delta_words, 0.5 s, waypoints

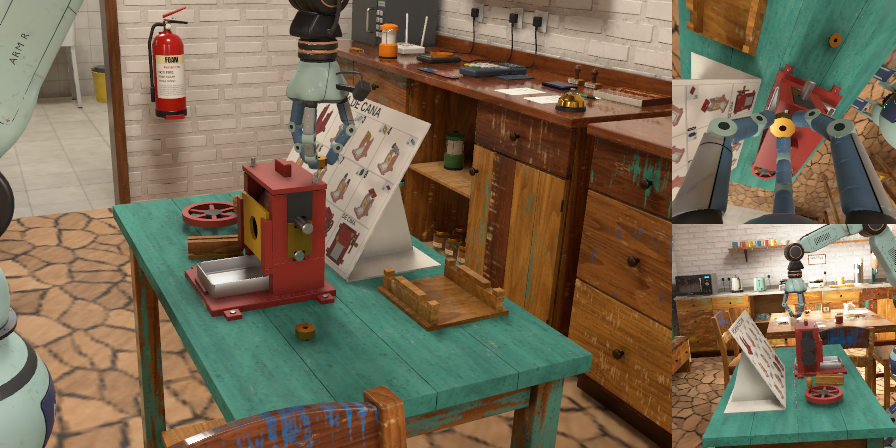R -22 307 1168, 1 100 0, -96 1 -28, 23, tips 0 -20 146, 16 10 146, -17 9 147. Base. Camera 540, 1 34 94, 100 -2 0

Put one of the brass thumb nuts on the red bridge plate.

R left 4 down 7 tipleft 1 close 14t500511495i487492493m513491493 B500500500
